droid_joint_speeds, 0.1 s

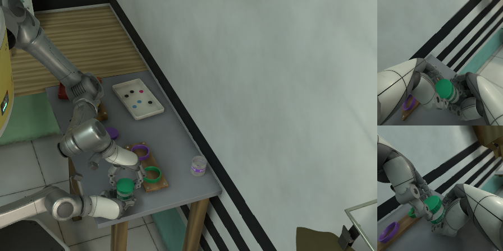R joints -18 12 -34 111 -24 -23 100, 474 -71 823, 44 77 -46, 87 -50 0, 30, tips 13 16 134, 17 76 135, 7 49 68, -11 47 60. L joints 37 12 -74 113 1 -108 89, 473 -64 872, 0 0 -100, -100 -9 0, 48, tips 13 -16 134, 26 -82 135, 6 -80 135, -11 -46 60. Torso joints 788. Camera 454 -1177 2162, 12 73 -67, 99 -6 12

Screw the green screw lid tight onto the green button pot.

[0.00, 0.00, 0.00, 0.00, 0.00, 0.00, 0.00, 0.85, 0.000, 0.000, 0.000, 0.000, 0.000, 0.000, 0.000, 0.000, 0.000, 0.000, 0.000, 0.000, -0.04, 0.00, -0.04, -0.07, -0.05, 0.09, 0.02, 0.68, 0.000, 0.000, 0.000, 0.000, 0.000, 0.000, 0.000, 0.000, 0.000, 0.000, 0.000, 0.000, 0.000]
